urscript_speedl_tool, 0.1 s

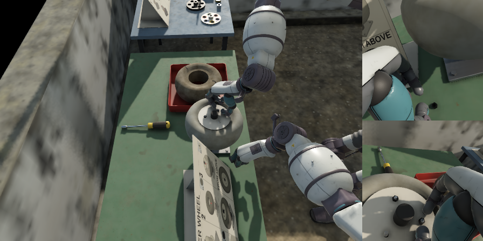R 115 872 713, -9 99 -9, -72 0 70, 12, tips 24 35 133, 26 80 136, 9 55 89. L 214 1009 548, -3 99 13, 97 0 24, 6, tips 24 -39 133, 26 -77 136, 8 -54 93. Base. Camera 1043, -4 80 60, 100 4 0

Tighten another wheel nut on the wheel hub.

speedl(in_tool([0.000, 0.004, 0.005, 0.23, -0.03, -1.59]), a=5) # right
rq_move(228) # right
set_thumb([-0.009, 0.012, -0.012]) # right
set_index([0.000, 0.000, 0.000]) # right
set_middle([0.000, 0.000, 0.000]) # right
speedl(in_tool([0.000, 0.000, 0.000, 0.00, 0.00, 0.00]), a=5) # left
rq_move(241) # left
set_thumb([0.000, 0.000, 0.000]) # left
set_index([0.000, 0.000, 0.000]) # left
set_middle([0.000, 0.000, 0.000]) # left
set_base([0.000, 0.000, 0.00])
